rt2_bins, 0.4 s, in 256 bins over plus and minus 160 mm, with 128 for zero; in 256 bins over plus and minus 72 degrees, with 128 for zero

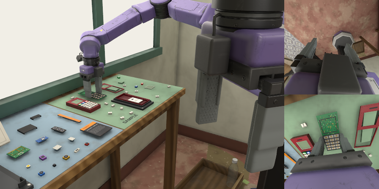R 529 -465 22, 0 0 -100, -79 -61 0, 51. L 462 362 275, 0 0 -100, 0 -100 0, 94. Base. Camera 640 590 432, -27 -89 -37, -96 29 1

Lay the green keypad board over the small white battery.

0 124 131 145 128 128 128 133 128 128 128 128 128 128 0 128 128 128
